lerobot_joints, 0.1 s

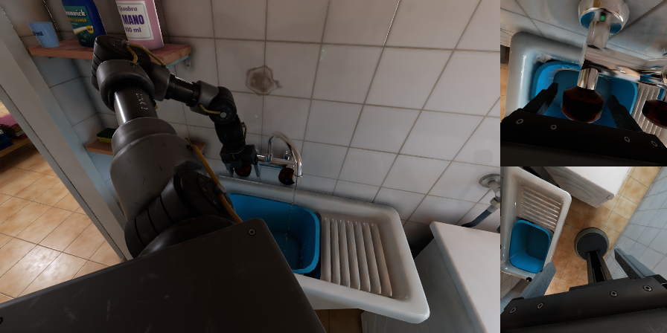R joints 157 -5 -117 97 -41 61 -156, 384 40 1307, 0 0 -100, 0 -100 0, 110. L joints 38 111 -65 117 -48 -5 155, 291 642 977, 25 9 -96, 79 -60 14, 92. Torso joints 787. Camera 83 79 1494, 29 72 -63, 93 -38 0
{"right_j1.pos": 156.6, "right_j2.pos": -5.5, "right_j3.pos": -117.1, "right_j4.pos": 96.8, "right_j5.pos": -40.7, "right_j6.pos": 61.3, "right_j7.pos": -155.6, "right_grip.pos": 100, "left_j1.pos": 38.1, "left_j2.pos": 110.6, "left_j3.pos": -65.0, "left_j4.pos": 117.2, "left_j5.pos": -47.6, "left_j6.pos": -4.9, "left_j7.pos": 154.8, "left_grip.pos": 84, "t1.pos": 787.0}

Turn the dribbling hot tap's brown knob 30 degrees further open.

{"right_j1.pos": 156.6, "right_j2.pos": -5.5, "right_j3.pos": -117.1, "right_j4.pos": 96.8, "right_j5.pos": -40.7, "right_j6.pos": 61.3, "right_j7.pos": -155.6, "right_grip.pos": 100, "left_j1.pos": 38.1, "left_j2.pos": 110.6, "left_j3.pos": -65.4, "left_j4.pos": 117.3, "left_j5.pos": -47.2, "left_j6.pos": -5.0, "left_j7.pos": 154.7, "left_grip.pos": 47, "t1.pos": 787.0}
